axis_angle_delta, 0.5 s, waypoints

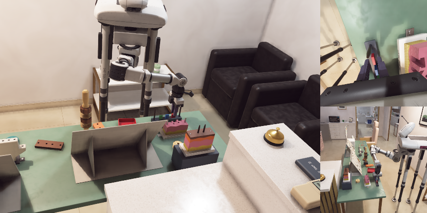R 495 281 57, 0 0 -100, 97 26 0, 22. Base. Camera 1952 -63 1061, -82 14 -55, 9 99 12

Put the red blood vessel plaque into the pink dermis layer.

position: 0.0 0.0 -0.6; rotation: 0.29 -0.96 0.02 0.1; gripper: 0.0
base: 0.0 0.0 0.0
